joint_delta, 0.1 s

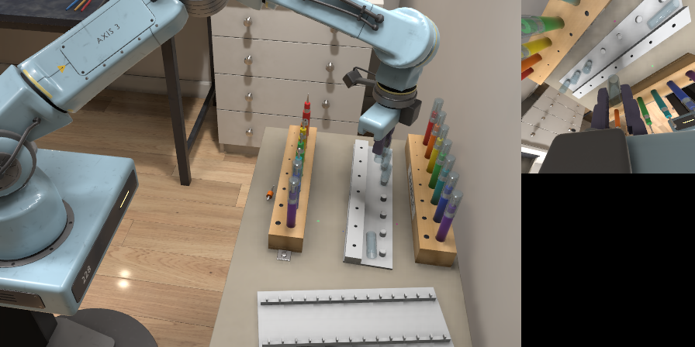R joints -43 59 -52 69 20 86 -3, 661 212 145, 0 0 -100, -49 -87 0, 17. Torso joints 506. Camera 546 -500 684, -11 74 -67, 99 15 1

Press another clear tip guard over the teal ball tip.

R444438471611493475508483
